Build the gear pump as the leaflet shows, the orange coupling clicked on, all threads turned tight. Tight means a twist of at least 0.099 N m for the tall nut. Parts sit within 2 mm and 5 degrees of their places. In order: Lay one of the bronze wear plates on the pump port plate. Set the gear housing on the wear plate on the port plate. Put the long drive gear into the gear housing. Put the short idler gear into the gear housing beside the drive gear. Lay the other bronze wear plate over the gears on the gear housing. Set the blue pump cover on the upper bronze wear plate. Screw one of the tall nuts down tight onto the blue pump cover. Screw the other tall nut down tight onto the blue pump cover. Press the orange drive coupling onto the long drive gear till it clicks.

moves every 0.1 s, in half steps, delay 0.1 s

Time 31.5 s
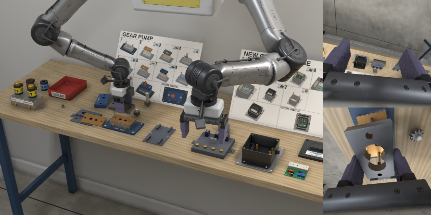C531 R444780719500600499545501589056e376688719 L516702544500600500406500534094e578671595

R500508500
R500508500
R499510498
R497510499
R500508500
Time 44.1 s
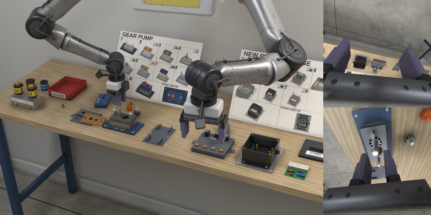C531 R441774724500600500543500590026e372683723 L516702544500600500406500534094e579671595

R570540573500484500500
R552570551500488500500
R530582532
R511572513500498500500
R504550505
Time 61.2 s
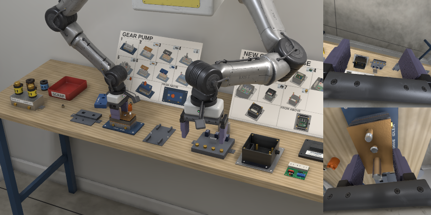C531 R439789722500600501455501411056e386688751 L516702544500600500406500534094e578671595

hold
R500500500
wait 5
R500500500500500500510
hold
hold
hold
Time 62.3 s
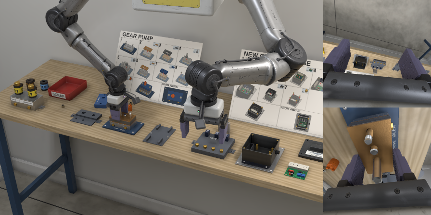C531 R439790722500600501455501411056e387688751 L516702544500600500406500534094e578671595

hold
hold
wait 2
R499478503500498500504
R496454508500494500500
R486432526501474502500
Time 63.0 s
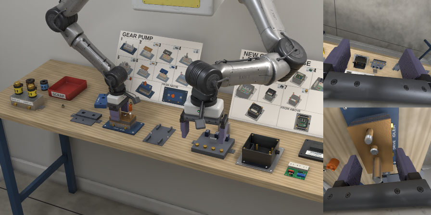C531 R439789722500600501456501410066e386687751 L516702544500600500406500534094e578671595

R477426544500450500500
R468436560500432500500
R463454568500422500500
R464472572500418500500
R463482575500416500500
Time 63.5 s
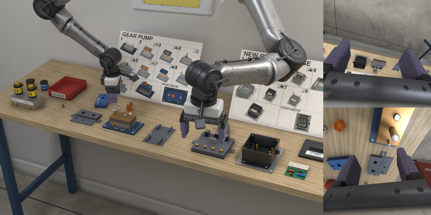C531 R433773734499600501499501400070e375673752 L516702544500600500406500534094e578671595

R465494574499418498500
R462502573499418498500
R462512573500420500500
R464522572500420500500
R464536572500418500500
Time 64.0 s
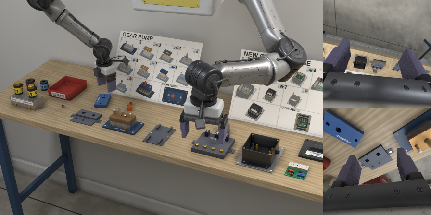C531 R423772753500600500567500426070e370664753 L516702544500600500406500534094e578670595

R465552570500420500500
R470576559500432500500
R478590546502448499500
R487582524502470499500
R495560510
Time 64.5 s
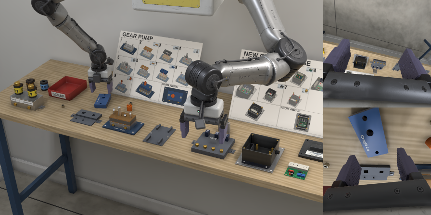C531 R415787769500600500598500481070e375672754 L516702544500600500406500534094e578671595

R498534501
R500512500
hold
hold
R500500500
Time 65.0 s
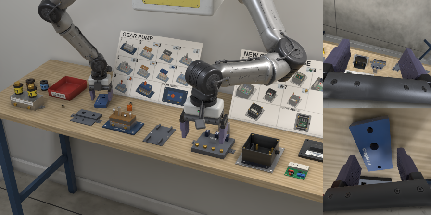C531 R414796770500600500599500485070e379678754 L516702544500600500406500534094e578670595

R499504498498498501500
R497510499
R499512498
R500512500
R500510500
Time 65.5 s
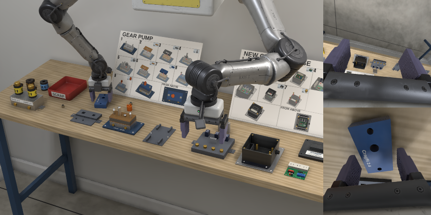C531 R414798770500600499599500486070e380679754 L516702544500600500406500534094e578671595

R500510500
R498512501
R499512498e505512490
R502512499e505512490
R499512498e505510496
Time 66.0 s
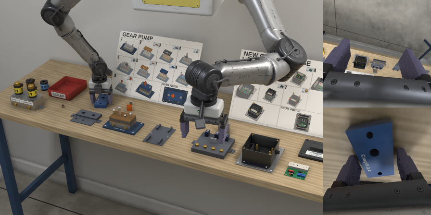C531 R414801770500600499599500486070e381681753 L516702544500600500406500534094e578670595

hold
hold
hold
R500500500502500499460
R500500500502500499460
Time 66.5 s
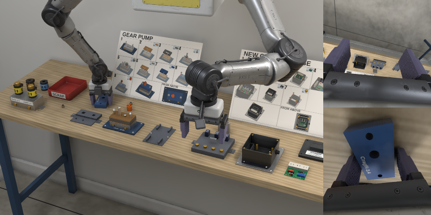C531 R414802770500600500599500486070e382682753 L516702544500600500406500534094e579671595

R500500500500500500460
hold
R500500500500500500460
R500500500500500500460
R500500500500500500490
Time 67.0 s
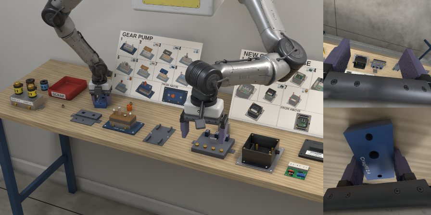C531 R414802770500600500599500486056e382682752 L516702544500600500406500534094e579671595

R500500500500500500490
R500500500500500500490
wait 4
R501482497
R504460492500494500500
R514442474500480500500
R529432449500464500500
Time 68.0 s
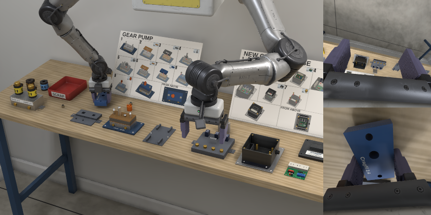C531 R415797769500600500599500489056e380680752 L516702544500600500406500534094e579671595

R546432422500446500500
R556438408500434500500
R561446398500428500500
R564450394500426500500
R564456392499424498500
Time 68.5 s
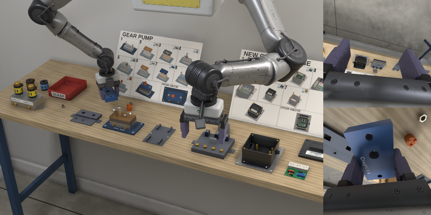C531 R428781747500600500591500541056e372675743 L516702544500600500406500534094e579671595

R564462394499424498500
R560472400500428500500
R552484414500436500500
R535504439500456500500
R520518465500476500500
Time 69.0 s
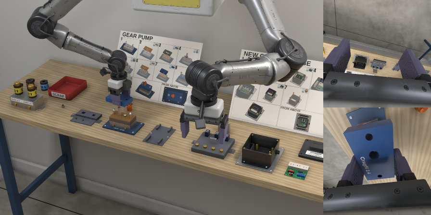C531 R443774722500600500551500586056e373683725 L516702544500600500406500534094e579671595

R509518488500490500500
hold
hold
hold
hold
R497502499
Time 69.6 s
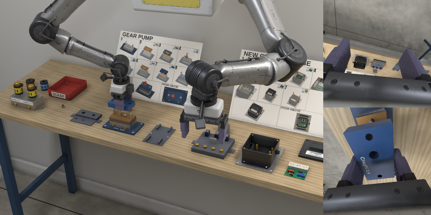C531 R444776719500600500545500589056e375687720 L516702544500600500406500534094e579671595

R497506499
R500510500
R500510500
R500510500
R498508501
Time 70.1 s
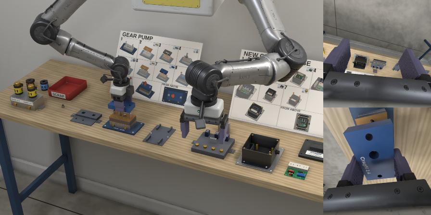C531 R444779719500600500545500589056e376688720 L516702544500600500406500534094e579671595

R500510500
R500510500
R500510500
R500508500
R500510500
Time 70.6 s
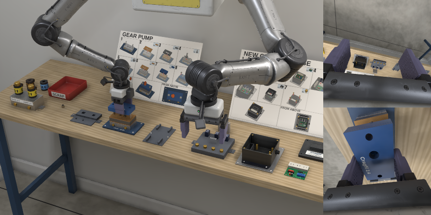C531 R444782719500600500545500589056e377689720 L516702544500600500406500534094e579671595

R500510500
R500510500
R500508500
R500510500
R500510500
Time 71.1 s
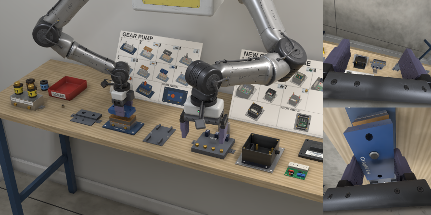C531 R444784719500600500545500589056e378690719 L516702544500600500406500534094e579671595

R500510500
R500510500
R500510500
R500510500
R498510501
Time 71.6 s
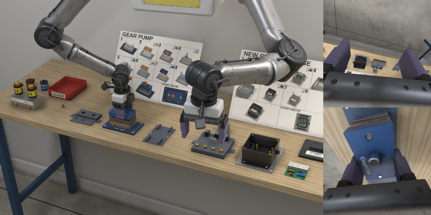C531 R444788719500600500545500589056e379691719 L516702544500600500406500534094e579671595

hold
R500502500
hold
hold
R500502500500500500510
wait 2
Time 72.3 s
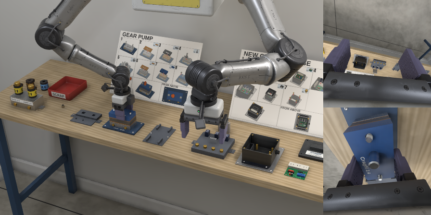C531 R444789719500600500545500589056e380692719 L516702544500600500406500534094e579671595

hold
hold
hold
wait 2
R500476500500500500460
R499452503500500500460
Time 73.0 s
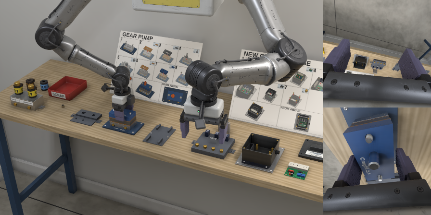C531 R444789719500600500545500589066e380692719 L516702544500600500406500534094e579671595

R484428510500498500460
R467422520500494500500
R432448541500490500462
R401486561500484500500
R381512576500480500500
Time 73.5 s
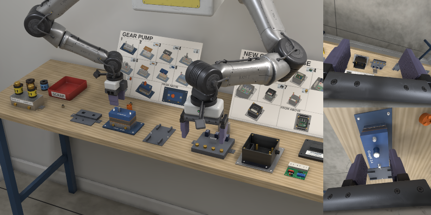C531 R435774725500600500540500592039e371681723 L516702544500600500406500534094e579671595

R379518577498480501500
R382522574498480501500
R384526573500482500500
R382530574500482500500
R382532574500482500500
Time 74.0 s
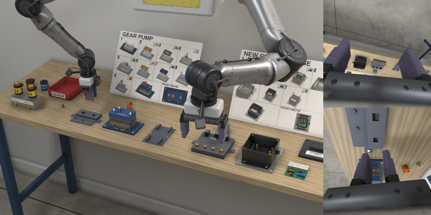C531 R404779744500600500524500597024e363664734 L516702544500600500406500534094e579671595

R386534573500480500500
R389538569500482500500
R399542563500484500500
R414544556501486502500e522536509
R438546539501488502500
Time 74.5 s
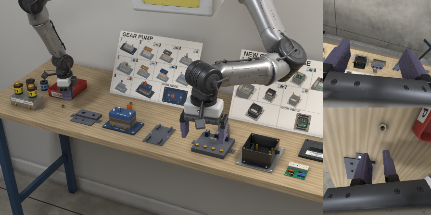C531 R376789762500600499508501600024e365664741 L516702544500600500406500534094e579671595

R466548517
R487538507500498500500
R498520501
hold
R500500500
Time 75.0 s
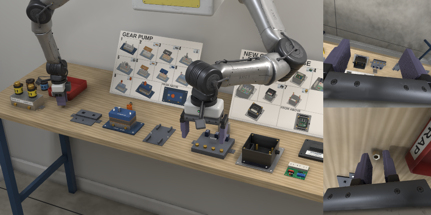C531 R369798766500600500504500600024e370674741 L516702544500600500406500534094e579670595

hold
R501502497500504500500
R501508496500510500500
R501512496500510500500
R501512497500506500500
R502510499
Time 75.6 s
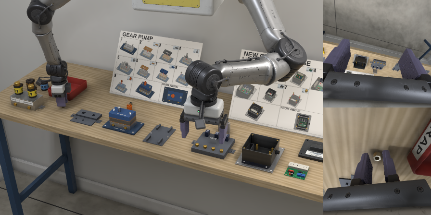C531 R369799766500600500509500600024e371675741 L516702544500600500406500534094e579670595

R500508500
R498510501
R500510500
R502508499
R500504500
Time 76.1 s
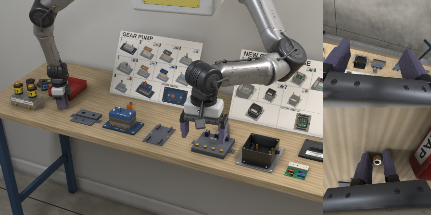C531 R369802766500600500510500600024e373678740 L516702544500600500406500534094e578670595

hold
hold
R500500500500500500477
hold
hold
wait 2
